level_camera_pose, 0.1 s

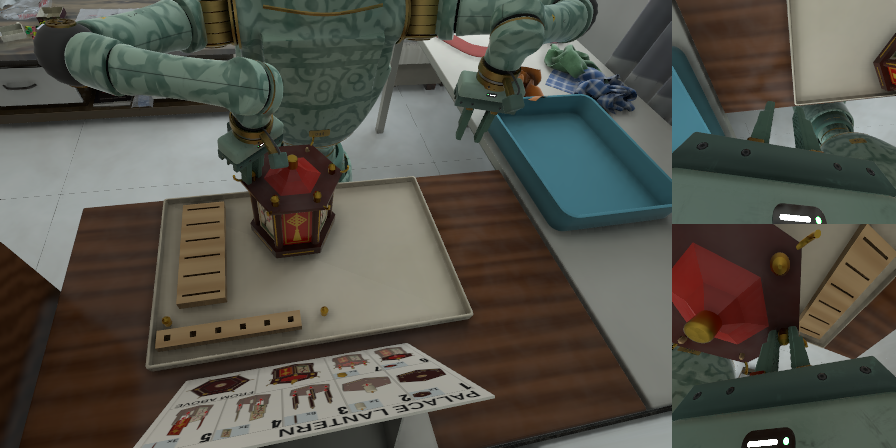R -127 529 502, -12 99 11, -64 0 -77, 15. L 308 473 591, 0 100 0, -99 1 16, 27. Base. Camera 721, 6 80 59, 100 -7 0
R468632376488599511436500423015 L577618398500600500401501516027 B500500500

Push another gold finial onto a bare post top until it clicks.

R468632375487599511436501423000 L577618397501600500401501516027
